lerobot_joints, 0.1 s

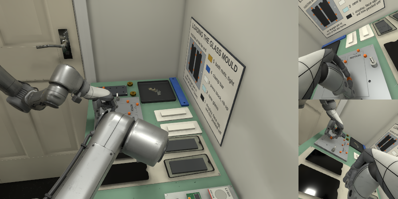R joints 54 44 -52 102 85 -56 -23, 638 -59 92, 2 12 -99, 17 98 12, 0, tips 22 47 87, 19 51 134, 7 47 80, -11 44 72. L joints 12 20 -33 126 -10 -102 60, 531 201 32, 7 -4 -100, -92 -39 -5, 1, tips 18 -38 122, 19 -64 124, 7 -47 77, -11 -44 69. Torso joints 722. Base. Camera 581 -498 611, 14 80 -58, 99 -15 2
{"right_j1.pos": 54.1, "right_j2.pos": 43.8, "right_j3.pos": -52.5, "right_j4.pos": 101.6, "right_j5.pos": 85.5, "right_j6.pos": -56.4, "right_j7.pos": -23.2, "right_grip.pos": 0, "right_thumb_x.pos": 22.4, "right_thumb_y.pos": 47.3, "right_thumb_z.pos": 86.7, "right_index_x.pos": 19.1, "right_index_y.pos": 50.8, "right_index_z.pos": 134.3, "right_middle_x.pos": 6.6, "right_middle_y.pos": 46.9, "right_middle_z.pos": 80.4, "right_ring_x.pos": -10.8, "right_ring_y.pos": 43.7, "right_ring_z.pos": 71.6, "left_j1.pos": 12.2, "left_j2.pos": 20.1, "left_j3.pos": -32.9, "left_j4.pos": 126.2, "left_j5.pos": -9.9, "left_j6.pos": -101.8, "left_j7.pos": 59.5, "left_grip.pos": 1, "left_thumb_x.pos": 17.7, "left_thumb_y.pos": -38.4, "left_thumb_z.pos": 122.1, "left_index_x.pos": 18.6, "left_index_y.pos": -63.7, "left_index_z.pos": 123.7, "left_middle_x.pos": 6.9, "left_middle_y.pos": -46.6, "left_middle_z.pos": 77.2, "left_ring_x.pos": -11.0, "left_ring_y.pos": -43.8, "left_ring_z.pos": 68.7, "t1.pos": 721.8, "forward.pos": 0.0, "left.pos": 0.0, "turn_left.pos": 0.0}

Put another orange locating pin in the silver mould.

{"right_j1.pos": 54.2, "right_j2.pos": 43.8, "right_j3.pos": -52.4, "right_j4.pos": 101.7, "right_j5.pos": 85.5, "right_j6.pos": -56.4, "right_j7.pos": -23.1, "right_grip.pos": 0, "right_thumb_x.pos": 22.6, "right_thumb_y.pos": 47.9, "right_thumb_z.pos": 86.9, "right_index_x.pos": 19.0, "right_index_y.pos": 51.8, "right_index_z.pos": 134.9, "right_middle_x.pos": 6.5, "right_middle_y.pos": 46.7, "right_middle_z.pos": 80.4, "right_ring_x.pos": -10.8, "right_ring_y.pos": 43.3, "right_ring_z.pos": 71.7, "left_j1.pos": 13.8, "left_j2.pos": 17.5, "left_j3.pos": -36.6, "left_j4.pos": 124.1, "left_j5.pos": -11.8, "left_j6.pos": -101.5, "left_j7.pos": 60.5, "left_grip.pos": 0, "left_thumb_x.pos": 17.8, "left_thumb_y.pos": -39.8, "left_thumb_z.pos": 121.3, "left_index_x.pos": 19.1, "left_index_y.pos": -62.0, "left_index_z.pos": 122.9, "left_middle_x.pos": 6.8, "left_middle_y.pos": -46.8, "left_middle_z.pos": 77.6, "left_ring_x.pos": -11.0, "left_ring_y.pos": -43.8, "left_ring_z.pos": 67.9, "t1.pos": 720.7, "forward.pos": 0.0, "left.pos": 0.1, "turn_left.pos": 0.0}
